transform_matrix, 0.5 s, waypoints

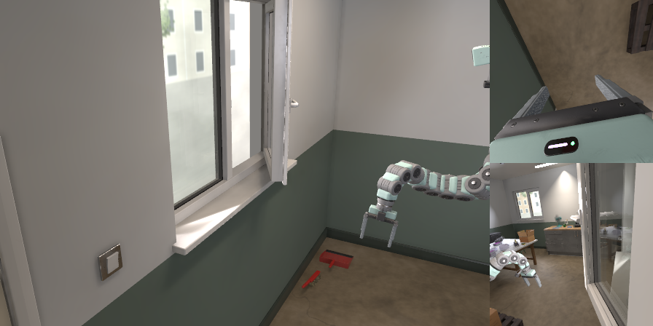R 566 317 991, 10 19 -98, -100 0 -10, 109. Base. Camera 365 1923 1867, 44 -84 -32, -88 -47 0
matrix: 0.017 -0.995 0.097 0.566 -0.982 0.002 0.191 0.317 -0.190 -0.098 -0.977 0.991; gripper: 0.109
base: 0.000 0.000 0.000

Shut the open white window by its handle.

matrix: 0.510 -0.824 0.245 0.612 -0.855 -0.458 0.242 0.273 -0.087 -0.333 -0.939 1.061; gripper: 0.060
